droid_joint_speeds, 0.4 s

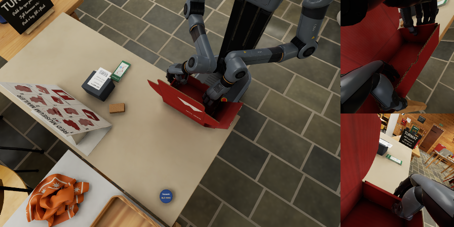R joints 21 2 -42 83 -16 -115 134, 516 -95 866, 17 3 -99, -3 -100 -3, 13, tips 16 31 122, 25 60 124, 6 61 124, -14 67 120. L joints -2 23 -37 114 5 -69 25, 459 107 838, -10 3 -99, -94 31 10, 56, tips 17 -10 124, 27 -83 125, 6 -84 124, -16 -83 121. Torso joints 740. Base. Camera 930 244 1821, -26 -24 -93, -60 80 -4

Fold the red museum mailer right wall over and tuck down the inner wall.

[-0.17, -0.03, 0.41, 0.41, 0.02, 0.05, -0.45, 0.70, 0.002, -0.004, 0.002, 0.000, 0.007, 0.002, 0.000, 0.005, 0.002, 0.001, -0.004, 0.000, 0.00, 0.00, 0.00, -0.01, 0.00, 0.01, 0.00, 0.41, 0.000, 0.000, 0.000, 0.000, 0.000, 0.000, 0.000, 0.000, 0.000, 0.000, 0.000, 0.000, 0.001, 0.000, 0.000, 0.000]
